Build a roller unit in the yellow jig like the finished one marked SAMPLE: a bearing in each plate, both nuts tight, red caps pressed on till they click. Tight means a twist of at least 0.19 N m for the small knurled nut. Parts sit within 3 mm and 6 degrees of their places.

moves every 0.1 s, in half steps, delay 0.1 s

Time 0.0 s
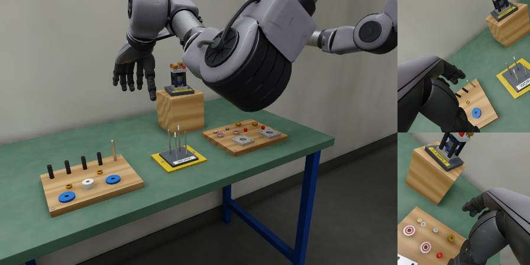C524 R536583528500600500449500586096t515488623i526605624m505606625r484606622l460602603e614529456 L461557438500600500552500414096t515512623i526395624m505394625r484394622l460398603e512525347

hold
R514504508501502498500
R535508522503504497500
R557514535507506494500
R575516544510506491500
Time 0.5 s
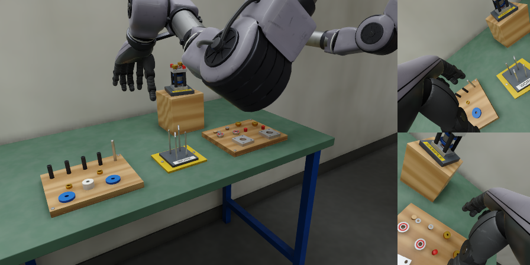C524 R541584531502600502450499587096t515488623i526605624m505606625r484606622l460602603e615530457 L461557438500600500552500414096t515512623i526395624m505394625r484394622l460398603e512525347

R584516545510508491500
R588514544510508491500
R588510544511508489500
R589508542511506489500
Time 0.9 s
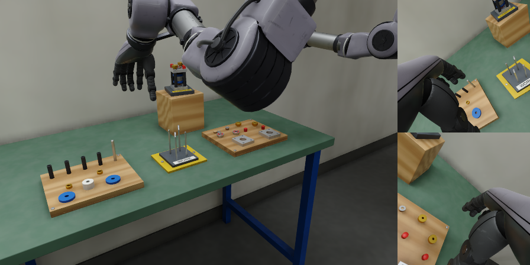C524 R560587541509599509455496589096t515488623i526605624m505606625r484606622l460602603e625533459 L461557438500600500552500414096t515512623i526395624m505394625r484394622l460398603e512525347

R578506536509506488500
R562504528508504490500
R538500519
R516500508503502499500
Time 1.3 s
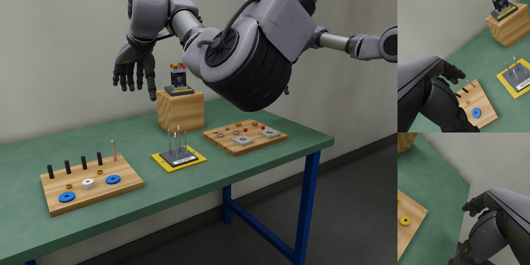C524 R575588549516598515458493590096t515488623i526605624m505606625r484606622l460602603e635536461 L461557438500600500552500414096t515512623i526395624m505394625r484394622l460398603e512525347

hold
R499502497
hold
R500500500 B502499494
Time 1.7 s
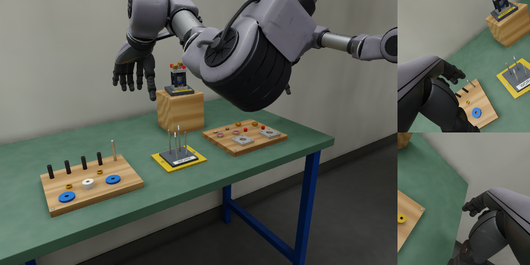C524 R577588549516598515459493591096t515488623i526605624m505606625r484606622l460602603e636536461 L461557438500600500552500414096t515512623i526395624m505394625r484394622l460398603e512525347

B508497480
B516493463
B522490448
B525488440
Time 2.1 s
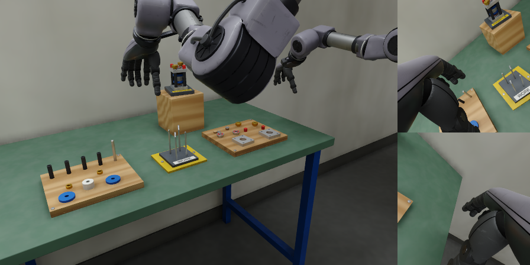C524 R588588556517598514466493594096t515488623i526605624m505606625r484606622l460602603e639536463 L464557454500600500545500411096t515512623i526395624m505394625r484394622l460398603e509525356

B524489441
B521490448
B515493462
B508497481
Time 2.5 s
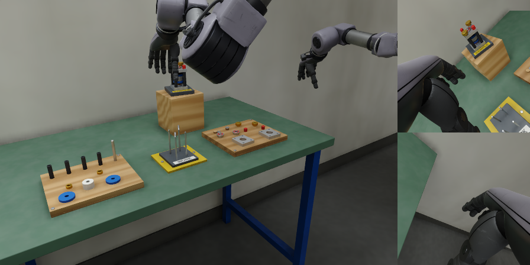C524 R615588569519598511482493598096t515488623i526605624m505606625r484606622l460602603e650536468 L476557489500600500530500404096t515512623i526395624m505394625r484394622l460398603e504526386

hold
hold
hold
hold
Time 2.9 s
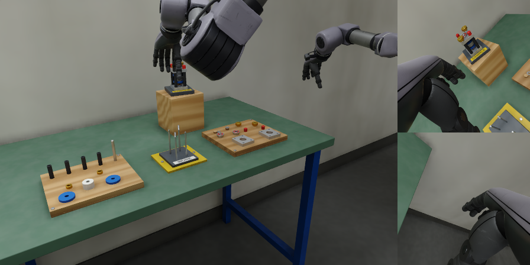C524 R618588570520598510484493598096t515488623i526605624m505606625r484606622l460602603e652536469 L478557492500600500528500404096t515512623i526395624m505394625r484394622l460398603e503526391

hold
hold
R500506500 L500506500
R500520500e500518500 L500520500e500518500
R500534500e500536500 L500536500e500536500
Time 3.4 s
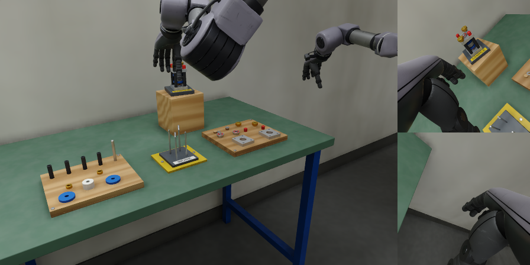C524 R618588570520597510484493598096t515488623i526605624m505606625r484606622l460602603e652536469 L478558492500600500528500404096t515512623i526395624m505394625r484394622l460398603e503526391

R500548500e500546500 L500548500e502546501
R500550500e500542500 L500550500e504546501
R500546500e500542500 L500546500e504544500
R500542500e500540500 L500542500e500542500
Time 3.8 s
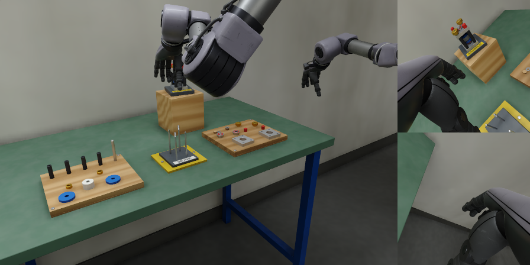C524 R618598570520597510484493598096t515488623i526605624m505606625r484606622l460602603e652544469 L478567492500600500528500404096t515512623i526395624m505394625r484394622l460398603e504535391

R500542500e500542500 L500542500e500542500
R500540500e500542500 L500540500e500542500
R500534500e500542500 L500534500e496538500
R500522500e501536498 L500520500e492530499
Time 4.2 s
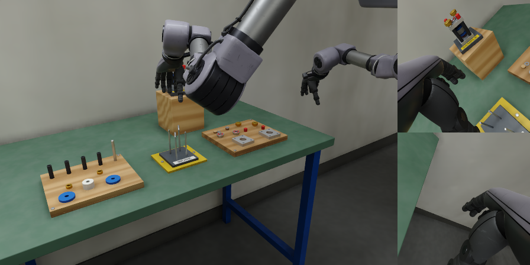C524 R618607570520597510484493598096t515488623i526605624m505606625r484606622l460602603e652553469 L478577492500600500528500404096t515512623i526395624m505394625r484394622l460398603e504544391

hold
hold
hold
hold
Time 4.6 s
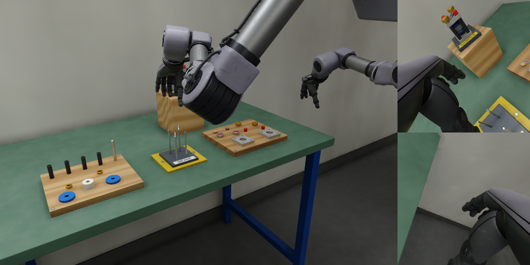C524 R618610570520598511484493598096t515488623i526605624m505606625r484606622l460602603e652558469 L478579492500600500528500404096t515512623i526395624m505394625r484394622l460398603e503547391

L500502500
hold
Lm500512501r501507501l500501500
Lm500543488r503533498l504518506
Lm500558464r505561474l510548499
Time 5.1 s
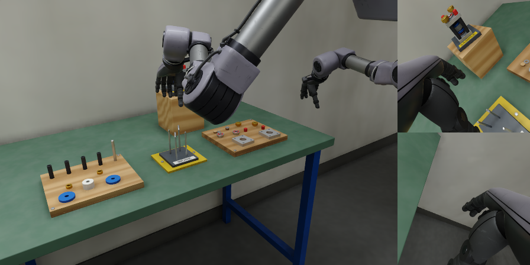C524 R618610570520597510484493598096t515488623i526605624m505606625r484606622l460602603e652558469 L478579492500600500528500404096t515512623i526395624m505403626r484399622l461400604e503547391

Li500501500m500542455r504553453l512560473
Lm500518467r501527451l507540454
Ll502514461
Lm500502493
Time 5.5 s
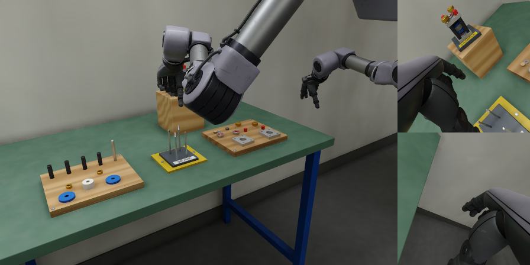C524 R618610570520597510484493598096t515488623i526605624m505606625r484606622l460602603e652558469 L478579492500600500528500404071t515512623i526396625m505456580r489460572l473463570e503547391

Lm500500496r500500497l500500494
L507504505500504500500t500497501i499507501r500500498
L523510519500510500500t500494501i499511501
L540522535500520500500t500491501i499512501
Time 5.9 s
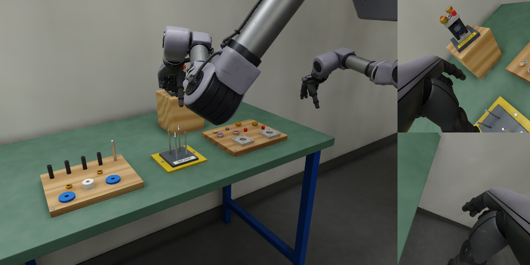C524 R618610570520597510484493598096t515488623i526605624m505606625r484606622l460602603e652558469 L479580493500600500526500403067t515511624i525400625m505457575r489460566l473463560e504548392

L553542546500532500500t500490501i499510497
L559558548500540500500t500490499i499510492
L563564549500544500500t500489494i499510488
L562564551500544500500t500489489i499509488
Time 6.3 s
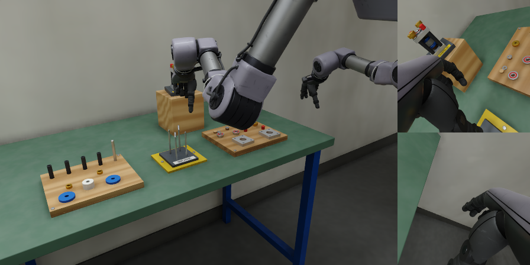C524 R618610570520597510484493598096t515488623i526605624m505606625r484606622l460602603e652558469 L490589503500600500502500400046t515497624i524416620m505457575r489460566l473463560e516556403

L560566551500544500500t500490486i499509492
L557566547500544500500t500491490i500503497
L555568547502544501500t500496494i500503499
L553568546502542501500t500497498
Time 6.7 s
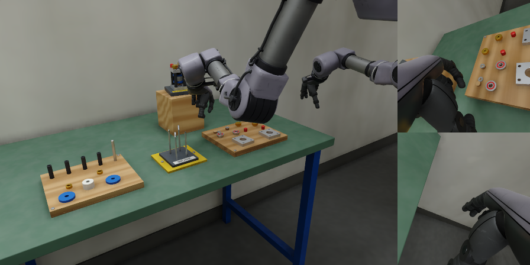C524 R618610570520597510484493598096t515488623i526605624m505606625r484606622l460602603e652558469 L503604514500600500468500405028t515484610i523425610m505457575r489460566l473463560e527560418

L552568543500542500500t500497500i500501500
L548566537500536500500t500495499i500503499m500500499
L532554527502522501500t500499500i500501500
L518538513500512500500t500499500
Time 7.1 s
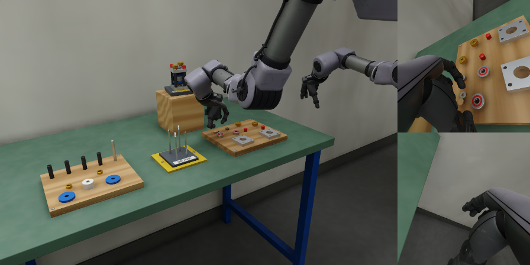C524 R618610570520597511484493598096t515488623i526605624m505606625r484606622l460602603e652558469 L514618523500600500443500418022t515480608i523428609m505456574r489460566l473463560e534558433

L507518505
hold
L500500500
hold
L500502500
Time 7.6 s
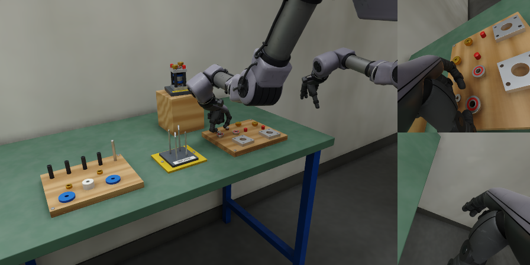C524 R618610570520597510484493598096t515488623i526605624m505606625r484606622l460602603e652558469 L515622524500600500440500420022t515479608i523428610m505457574r489460566l473463560e535556437

L498506499
L498510499
L500510500502498501500
L502510501
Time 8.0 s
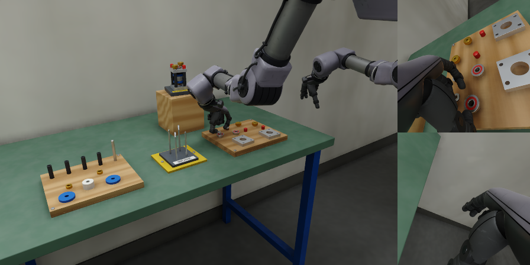C524 R618610570520597510484493598096t515488623i526605624m505606625r484606622l460602603e652558469 L515623524500600500441500420022t515479608i523428610m505457574r489460566l473463560e535556437

L503512499
L500512500
L498510499
L500510500
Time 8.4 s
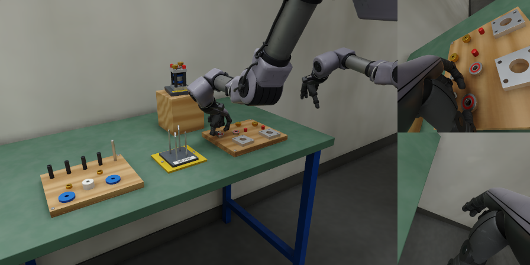C524 R618610570520597510484493598096t515488623i526605624m505606625r484606622l460602603e652558469 L515626524500600500441500419022t515479608i523428610m505457574r489460566l473463560e535556437

L500512500
L500512500
L500510500
L500510500
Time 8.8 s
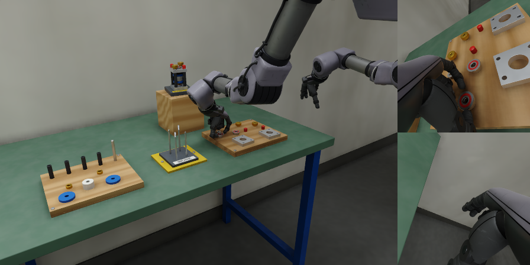C524 R618610570520597510484493598096t515488623i526605624m505606625r484606622l460602603e652558469 L515628524500600500441500419022t515479608i523428610m505457574r489460566l473463560e535556438

L500510500
L500512500
L501500498
Lt499500501i500499501
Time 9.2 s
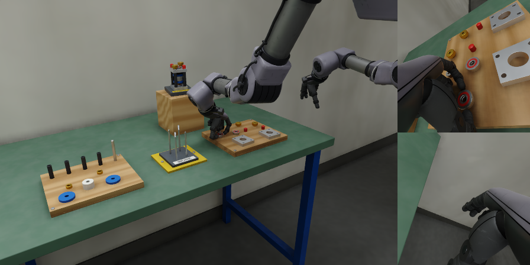C524 R618610570520597510484493598096t515488623i526605624m505606625r484606622l460602603e652558469 L515629524500600501441501419022t516480608i523429609m505457574r489460566l473463560e535555439

Li500499501
hold
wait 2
L498498499t500496500i500503500
L498496499t500495500i499505500
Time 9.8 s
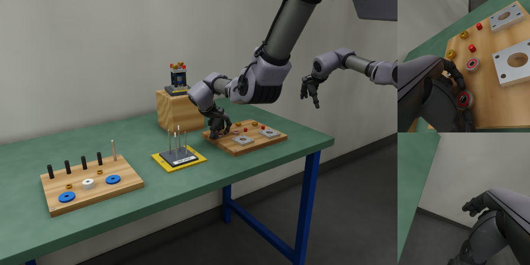C524 R618610570520597510484493598096t515488623i526605624m505606625r484606622l460602603e652558469 L515629524500600501441500419022t515479608i523428610m505457574r489460566l473463560e535556438

L500496500
Li499505500
Li499505500
Lt500502499i500501499
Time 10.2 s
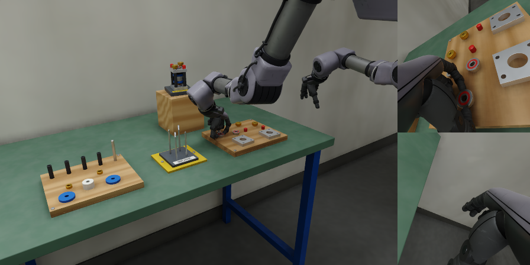C524 R618610570520597510484493598096t515488623i526605624m505606625r484606622l460602603e652558469 L515629524500600500441500419015t515475609i523434610m505457574r489460566l473463560e535556438

Lt501498499i500502498m500500499r500500499l500500499
Lt501494498i500505497m500500497r500500497l500500497
Lm500500497
L500498500t500493498i499507498m500500497r500500497l500500497
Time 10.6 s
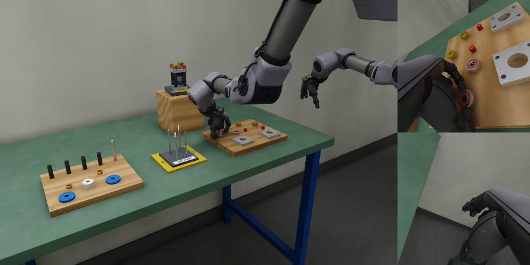C524 R618610570520597510484493598096t515488623i526605624m505606625r484606622l460602603e652558469 L515629524500600500441500419014t516475608i523435609m505456572r489460564l473463558e535556438

L500490500t501494499m500500497r500500497
L500482500t501497499i500504499m500500497l500500498
L500476500t501498499i500503499m500500497r500500497l500500498
L501474498m500500497r500499498l500499498
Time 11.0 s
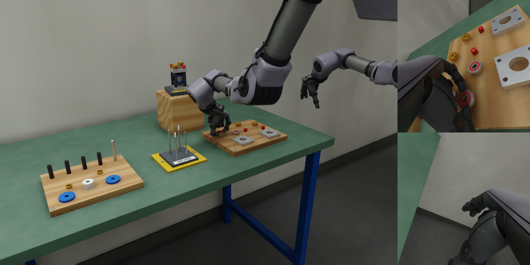C524 R618610570520597510484493598096t515488623i526605624m505606625r484606622l460602603e652558469 L515626524500600501441500419014t515475608i523435609m505456568r489460561l473463555e535556437

L498482499m500499498
Lr500499499l500499499
hold
hold
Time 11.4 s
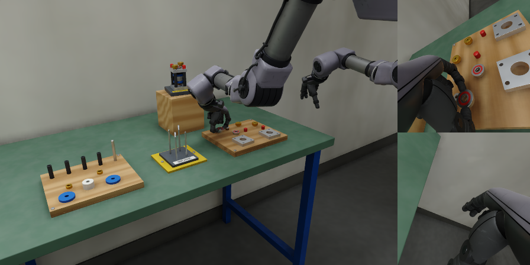C524 R618610570520597510484493598096t515488623i526605624m505606625r484606622l460602603e652558469 L515623523500600501441500419014t515474608i523435609m505456565r488459559l473462553e535557436

L514488492498514499500
L528474483498528499500
L544476474498542499500l500499500
L558486464496552499500t501497499i500505498
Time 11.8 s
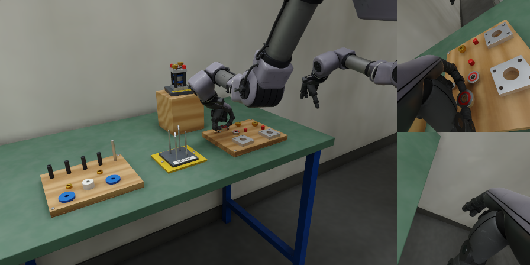C524 R618610570520597510484493598096t515488623i526605624m505606625r484606622l460602603e652558469 L519619521500600500431500428015t515474608i523435609m505455565r488459558l473461553e535557436

L564498460494556498500t501496499m500500499r500499499l500499499
L564506460494556498500t501495499i500506498m500500498r500499498
L551516468496544499500t501494498i500507497l500499499
L534522479496530499500t501493498
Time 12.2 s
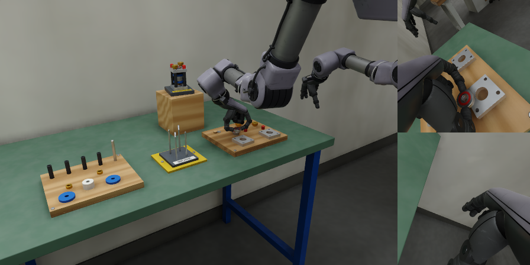C524 R618610570520597510484493598096t515488623i526605624m505606625r484606622l460602603e652558469 L532619513500600497408499460014t515475608i523435609m505455564r488458557l472460552e541558436

L520518486496520499500t501494498m500500499l500500499
L510508495498510499500t501497499i500504499
Lt501498499i500503499m500500501l500501500
L503502499r500500501l500501501
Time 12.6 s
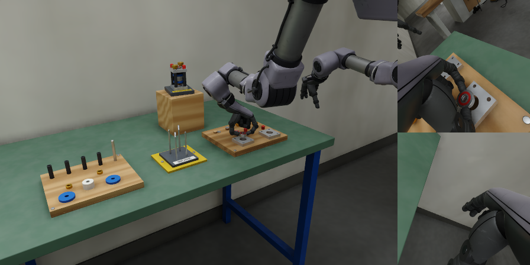C524 R618610570520597510484493598096t515488623i526605624m505606625r484606622l460602603e652558469 L536623510500600496404499472014t515474608i523435610m505455563r488458556l472460551e544558438

Lt500498499m500500502l500500502
Lr500501502
hold
hold
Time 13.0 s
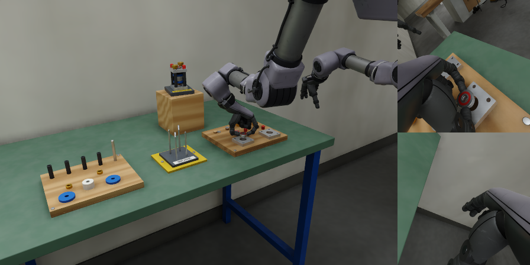C524 R618610570520597510484493598096t515488623i526605624m505606625r484606622l460602603e652558469 L536623510500600496404499472015t515474608i523435610m505455565r488458558l472460553e544558438

L498502499
L498506499501502498500
L498508499
L500508500
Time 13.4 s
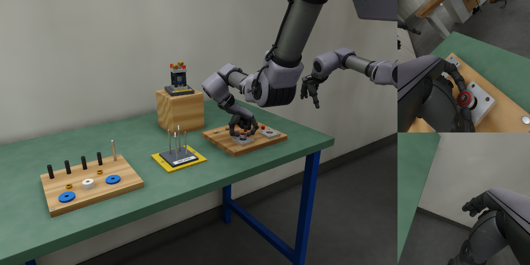C524 R618610570520597510484493598096t515488623i526605624m505606625r484606622l460602603e652558469 L536624510501600496404500473015t515474608i523435610m505455565r488459558l472460553e544558438

L500508500
L500508500
L500510500
L499510502
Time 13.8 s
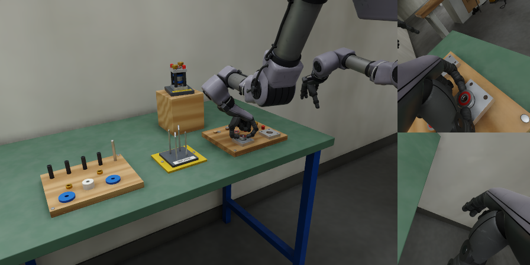C524 R618610570520597510484493598096t515488623i526605624m505606625r484606622l460602603e652558469 L536626510501600496404500473015t515474608i523435610m505455565r488459558l472460553e543557439

L499506502
L500500500m500500501l500501500
Lt501497499i500505498m500501500r500499499
Lm500500499l500500499
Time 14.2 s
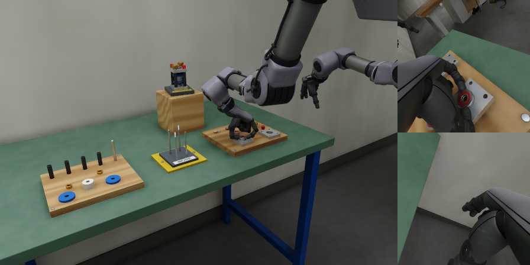C524 R618610570520597510484493598096t515488623i526605624m505606625r484606622l460602603e652558469 L536626510501600496404500473014t515474608i523435609m505456566r488458558l472461553e543557439

hold
Lr500500499
hold
Lm500500499
Lt500499499i500502499
Lt500501500i500500501m500500501r500500501
Li500499500m500500501
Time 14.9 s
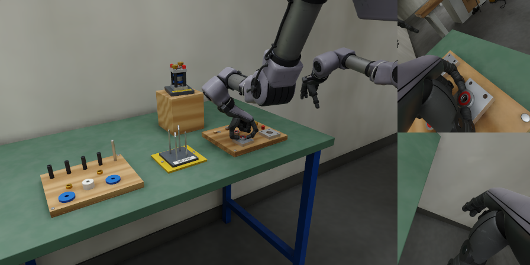C524 R618610570520597510484493598096t515488623i526605624m505606625r484606622l460602603e652558469 L536626510501600496404500473014t515474608i523435609m505455564r488458557l472460552e543557439

Lt500501500
Lt500501500i500499500
Lt500502500i500498500
Lt500503500i500497500
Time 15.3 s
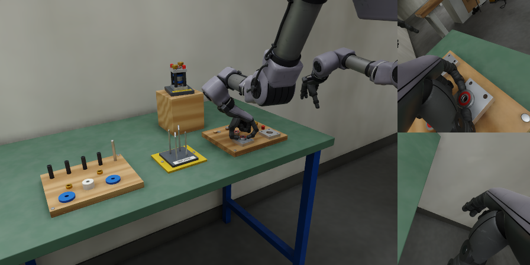C524 R618610570520597510484493598096t515488623i526605624m505606625r484606622l460602603e652558469 L536626510501600496404500473017t515476608i523433609m505455565r488458558l472460552e543557439

Li500497500
Lt500501500i500497500
hold
L500490500
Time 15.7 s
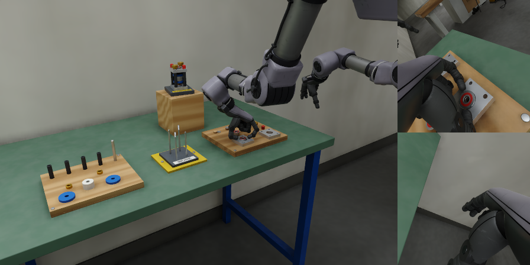C524 R618610570520597510484493598096t515488623i526605624m505606625r484606622l460602603e652558469 L536626510501600496404500473021t515479608i523430609m505455565r488458558l472460552e543557439

L500474500
L498460499t500499500m500501503r500501503l500501503
L498454499m500500506r500501505l500501504
L501464498t501499500m500501507r500502506l500501505
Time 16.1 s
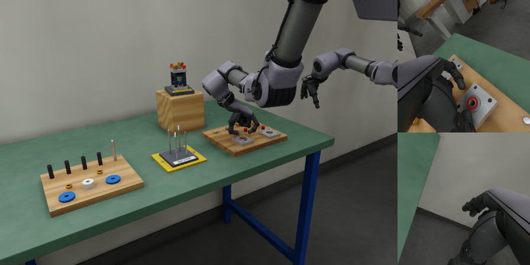C524 R618610570520598510484493598096t515488623i526605624m505606625r484606622l460602603e652558469 L536620510501600496404500473021t515478608i523429609m505456567r488458560l473461554e544558438

Lm500500505r500501505l500501504
L500496500m500500503l500501503
Lm500500502
hold
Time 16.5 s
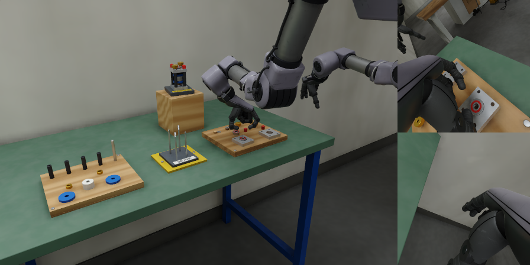C524 R618610570520597510484493598096t515488623i526605624m505606625r484606622l460602603e652558469 L536616510501600496404500473020t516478608i523429609m505456573r489460565l473462559e544558437

hold
Li500500501
Lt499503505i500496507
Lt499512513i501485514
Lt499525515i502473514
Lt500529509i502474507
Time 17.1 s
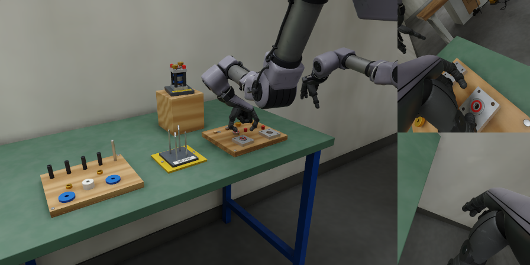C524 R618610570520597510484493598096t515488623i526605624m505606625r484606622l460602603e652558469 L536616510501600496404500473034t515486618i524417622m505457574r489460566l473463559e544558437

Li501486501
Li501494499
Lt500504499
hold
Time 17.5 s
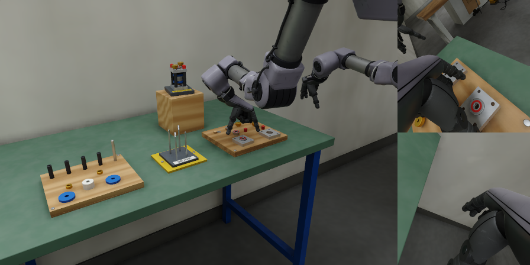C524 R618610570520597510484493598096t515488623i526605624m505606625r484606622l460602603e652558469 L536616510501600496404500473069t515511623i526396625m505457574r489460566l473463559e544558437

hold
L500500500494480498500t501498501i500505501
L498500499489460496500t500494501i499508501
L496502499486444492500t500491502i499507501
